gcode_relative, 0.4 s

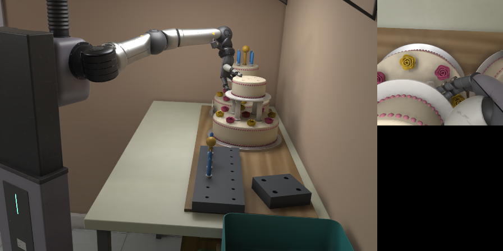R 550 -393 217, -32 -80 -52, 17 49 -86, 75, tips 12 -5 105, 20 82 106, 5 82 106, -8 37 47. Base. Camera -799 -1044 547, 80 51 -32, 54 -84 3

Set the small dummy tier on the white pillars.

G91 G1 X1.4 Y4.9 Z5.6 A4.5 B-1.5 C1.5 S78.4
M100 (thumb) 0.7 -3.1 -0.5
M100 (index) 0.2 3.7 -0.2
M100 (middle) 0.0 3.8 0.0
